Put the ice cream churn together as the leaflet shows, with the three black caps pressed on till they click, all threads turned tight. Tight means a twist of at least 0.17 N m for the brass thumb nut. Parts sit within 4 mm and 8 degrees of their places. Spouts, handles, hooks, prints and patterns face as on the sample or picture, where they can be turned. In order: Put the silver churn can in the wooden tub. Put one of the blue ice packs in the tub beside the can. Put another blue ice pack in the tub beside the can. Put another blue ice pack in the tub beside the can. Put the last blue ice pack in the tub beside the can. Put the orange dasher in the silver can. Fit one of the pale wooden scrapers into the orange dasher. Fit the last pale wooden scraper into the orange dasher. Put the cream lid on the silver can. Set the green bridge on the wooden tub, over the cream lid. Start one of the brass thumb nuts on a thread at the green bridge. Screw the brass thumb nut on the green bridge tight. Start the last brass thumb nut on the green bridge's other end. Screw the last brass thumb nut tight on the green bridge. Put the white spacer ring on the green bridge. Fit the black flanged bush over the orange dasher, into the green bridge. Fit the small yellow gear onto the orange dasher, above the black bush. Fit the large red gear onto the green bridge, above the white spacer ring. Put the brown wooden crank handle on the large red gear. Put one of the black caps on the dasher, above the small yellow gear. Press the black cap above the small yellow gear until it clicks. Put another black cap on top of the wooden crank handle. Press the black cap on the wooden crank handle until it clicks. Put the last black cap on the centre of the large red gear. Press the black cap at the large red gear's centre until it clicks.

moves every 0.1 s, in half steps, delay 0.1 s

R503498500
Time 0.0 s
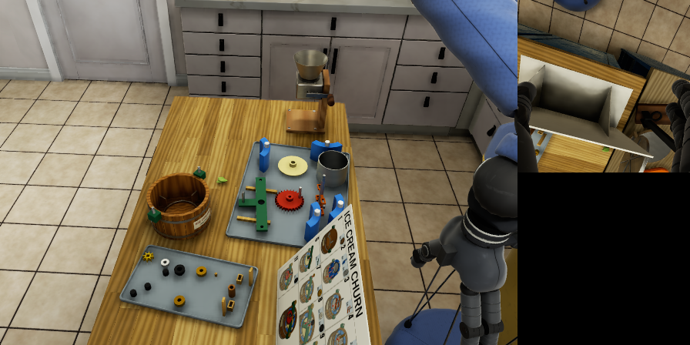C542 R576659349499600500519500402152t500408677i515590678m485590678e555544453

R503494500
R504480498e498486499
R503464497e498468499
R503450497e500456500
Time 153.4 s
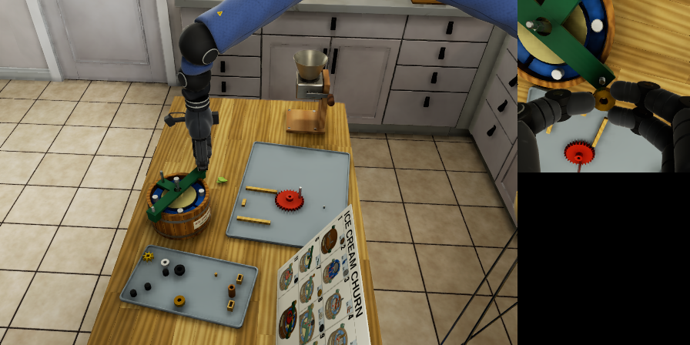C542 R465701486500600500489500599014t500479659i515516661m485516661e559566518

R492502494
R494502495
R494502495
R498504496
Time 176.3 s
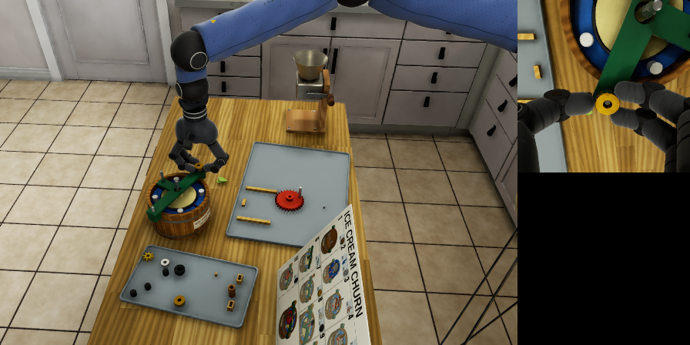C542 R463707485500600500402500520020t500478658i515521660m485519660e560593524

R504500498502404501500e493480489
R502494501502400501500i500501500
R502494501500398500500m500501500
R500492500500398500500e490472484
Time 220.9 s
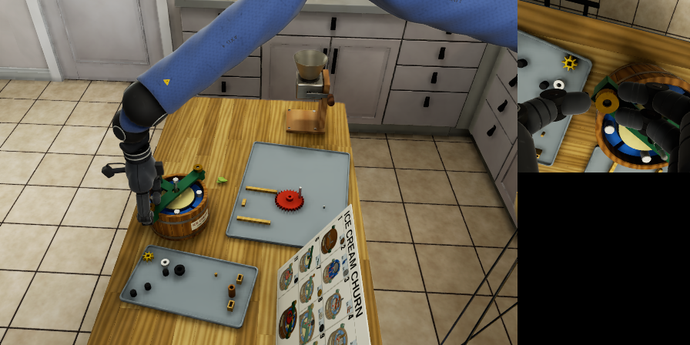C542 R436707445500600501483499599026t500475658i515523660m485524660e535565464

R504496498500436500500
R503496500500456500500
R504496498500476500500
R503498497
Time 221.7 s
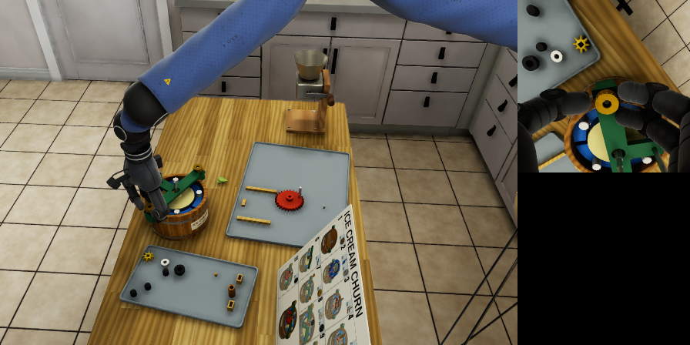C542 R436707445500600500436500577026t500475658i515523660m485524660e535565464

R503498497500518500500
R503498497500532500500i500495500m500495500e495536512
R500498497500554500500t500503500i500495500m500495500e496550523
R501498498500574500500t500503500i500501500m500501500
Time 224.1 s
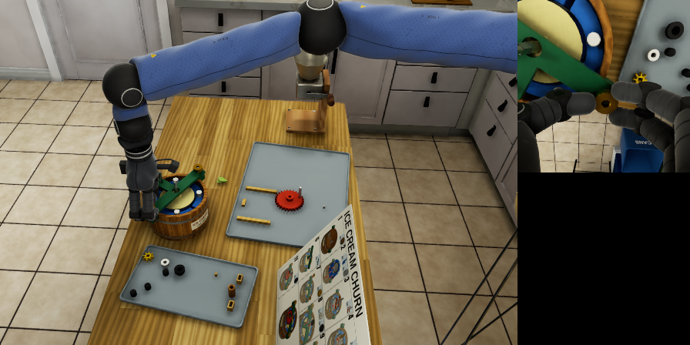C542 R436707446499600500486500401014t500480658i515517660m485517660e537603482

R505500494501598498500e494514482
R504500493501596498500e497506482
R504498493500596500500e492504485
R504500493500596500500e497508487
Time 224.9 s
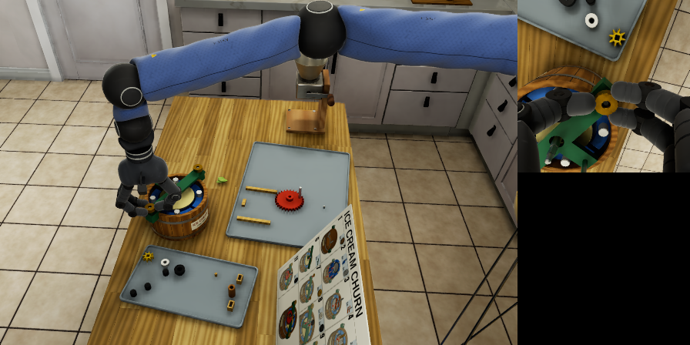C542 R436708446500600500400500497014t500480657i515516659m485517659e537604482

R502498494500540500500
R502498494500518500500e494496485
hold
hold
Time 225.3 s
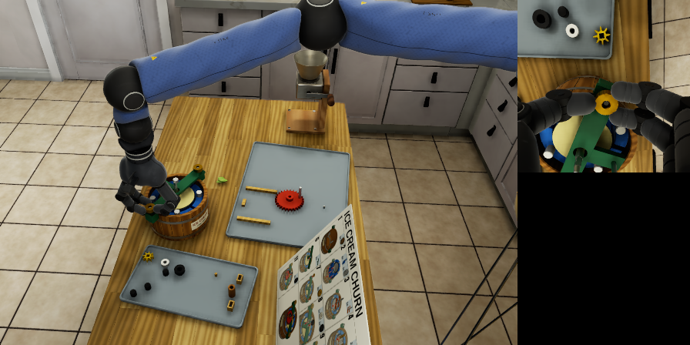C542 R436708446500600500404500529014t500481657i515517660m485517660e536599482

hold
R503496497500500500500
hold
hold
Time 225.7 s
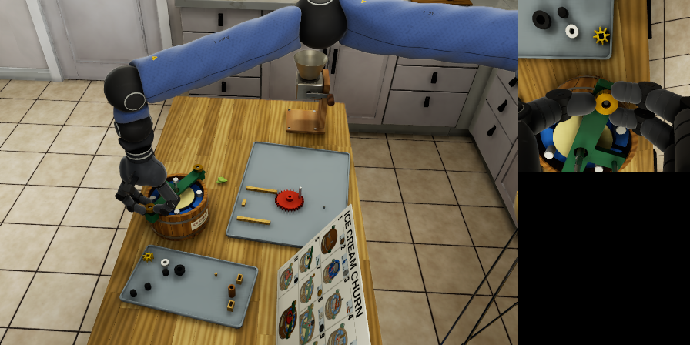C542 R436707446500600500405500530014t500480658i515517660m485517660e537599482

hold
R501498496t500504498m500497498
R502500494502494501500t500501499i500499499m500499499e493496484
R502498494502484501500t500499500i500501500m500501500
R501498496500472500500t500498500i500502500m500502500
R503500497500450500500t500497500i500503500m500503500
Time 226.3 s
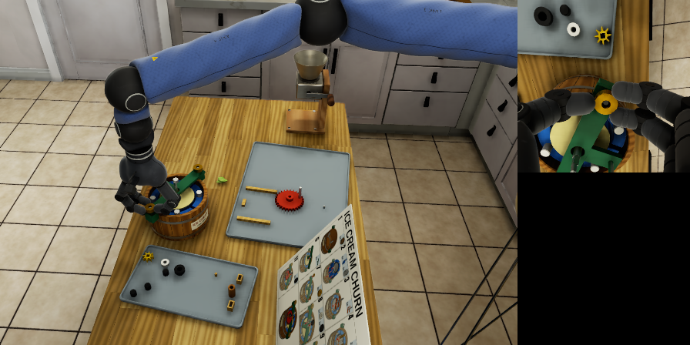C542 R436708446499600500403499523016t500479658i515518660m485518659e536597482

R503498497500430500500t500496500i500504500m500505500
R503498497502412501500t500496500
R501496498502400501500t500498500e493472481
R502494501502394501500i500502500
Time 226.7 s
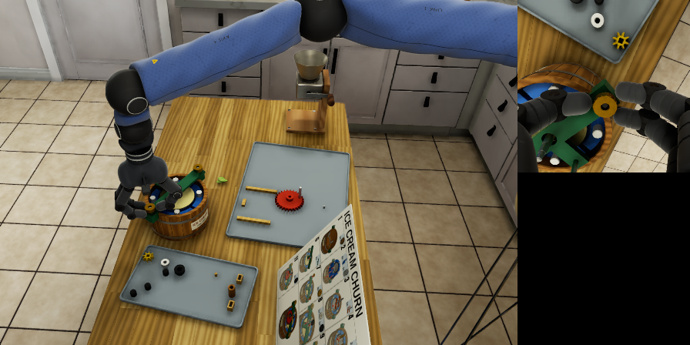C542 R436708445499600500405499469024t500475657i515521660m485522659e536595481

R502494501500394500500t500500501i500502500
R502494501500392500500
R500496500500390500500m500501501
R501496498502388501500e493470471
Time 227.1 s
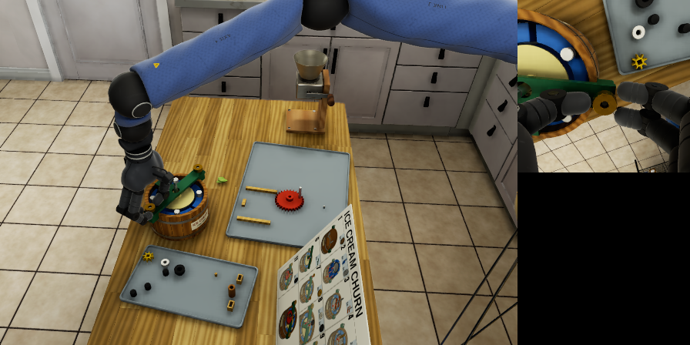C542 R436708446500600500455500411025t500475658i515523660m485523659e536587479

R500498497502388501500
R500494497500390500500
R500494497500390500500e494472466
R501496496500388500500
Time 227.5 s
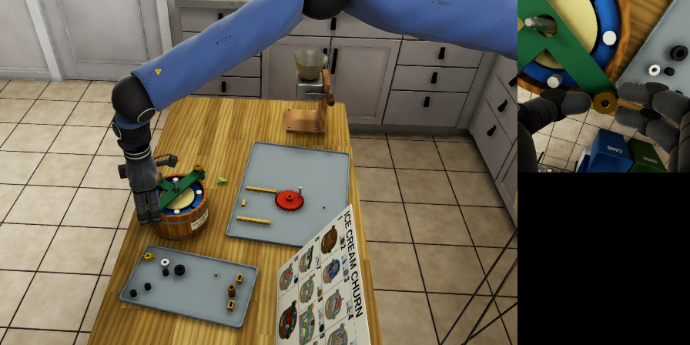C542 R435708446500600500534499406026t500475658i515523660m485524660e535579474

R503496497502388501500
R503498497499390502500
R501496496499390502500e495472459
R501496496500394500500
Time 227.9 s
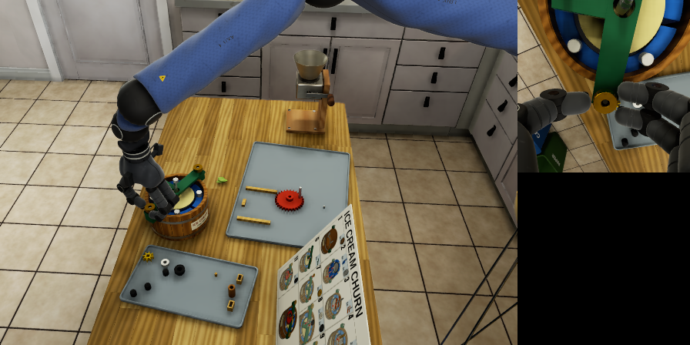C542 R435708446501600499592499460026t500475658i515523660m485524660e535571469

R502494494502398501500
R503496497500402503500
R503498497499404502500
R503498497500404500500
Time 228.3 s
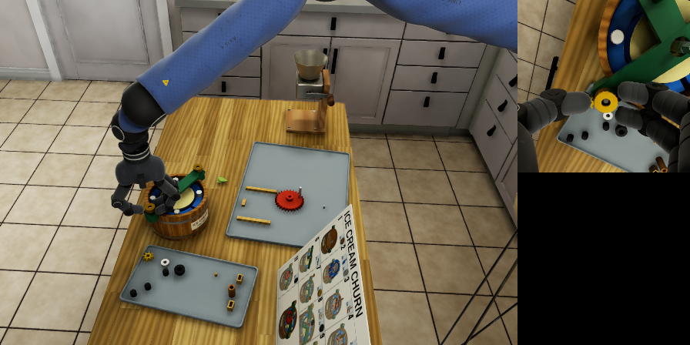C542 R435708445500600500594500533026t500475658i515523660m485524660e535566464

R504498495500404500500
R504496495500404500500
R504496495500404500500
R504496495499402502500
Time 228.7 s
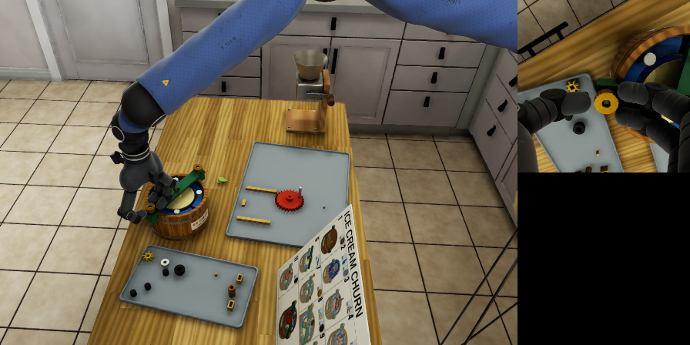C542 R435708445501600500550500587026t500475658i515523660m485524660e535566464

R504496498499402502500
R506496500502404501500
R504498498502408501500
R503498497500414500500
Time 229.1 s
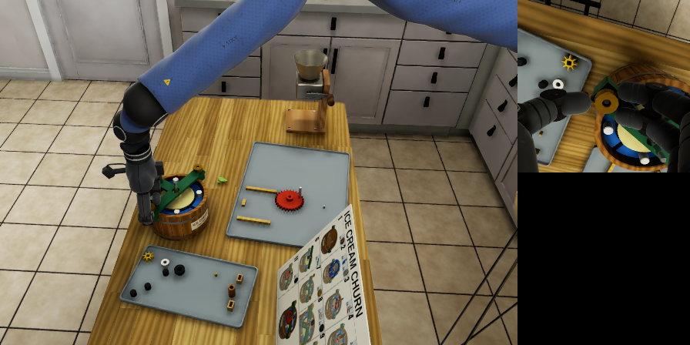C542 R436708445500600501481499598026t500475658i515523660m485524660e535565464

R504498498500428500500
R504496498500448500500
R503496500500468500500
R501496498500486500500
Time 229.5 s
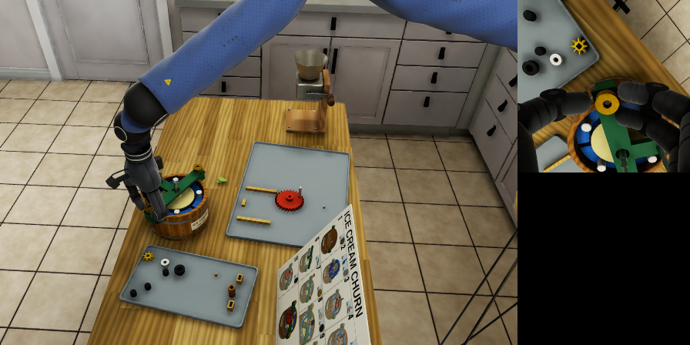C542 R436708445500600500439500579026t500475658i515523660m485524660e535565465

R503498497
hold
hold
R503496497500502500500t500505500i500495500m500495500
R503496497500506500500
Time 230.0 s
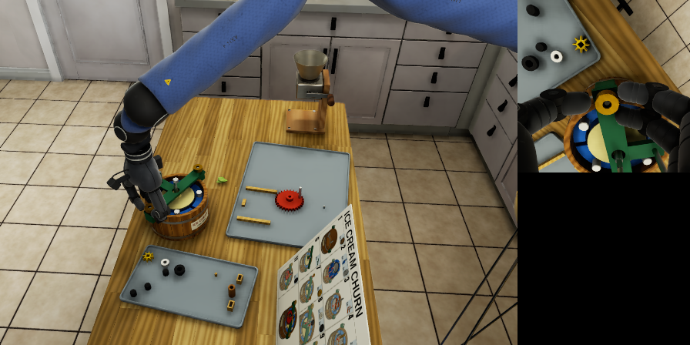C542 R436708445500600500436500577026t500475658i515523660m485524660e535565465

R501496498500518500500t500505500m500495499
R501498498500532500500t500503500i500495500m500495499e495536512
R501498496500554500500t500503500i500501500m500500499e495554525
R503498497500574500500t500499499i500499499m500498499
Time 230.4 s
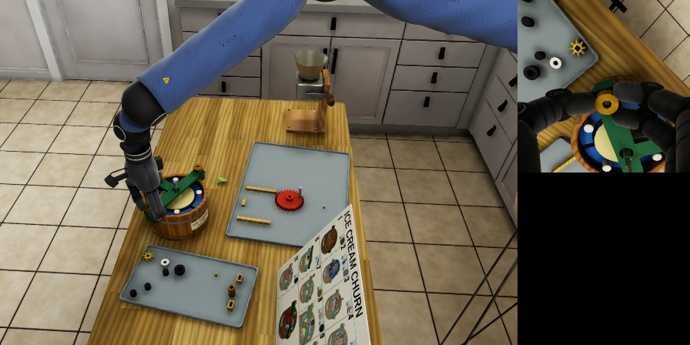C542 R436708445500600500451500587016t500480659i515518660m485519660e535567466

R501498498500596500500t500501498i500498498m500496498
R500500497501610498500t500503497i500495498m500494498e495550506
R500498494501616498500t500505497
R501498496501616498500t500505498i500495499m500495499
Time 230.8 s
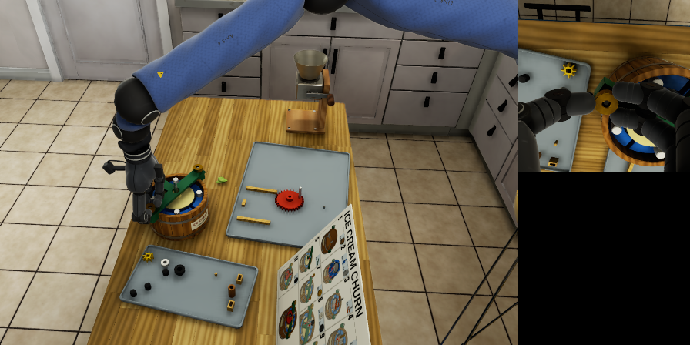C542 R435708445500600500520500598015t500480657i515518659m485518660e535576472

R500498497500614500500t500505498m500495498
R500498497500614500500i500495498
R501498498500612500500i500495498m500495498
R501500498500610500500
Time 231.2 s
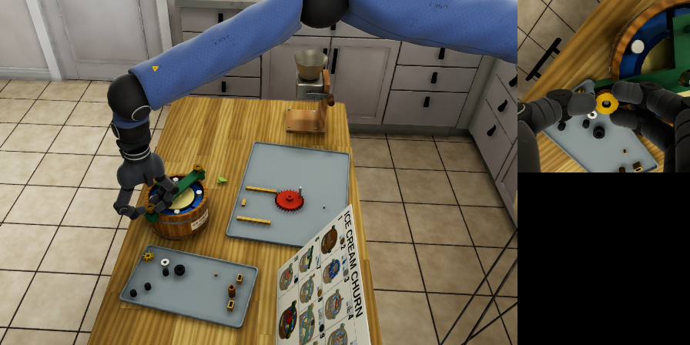C542 R435708445500600500586500550014t500481657i515517660m485518660e535585476

R503500497501610498500
R503498497501610498500
R503500497500608500500e497536495
R503498497500606500500
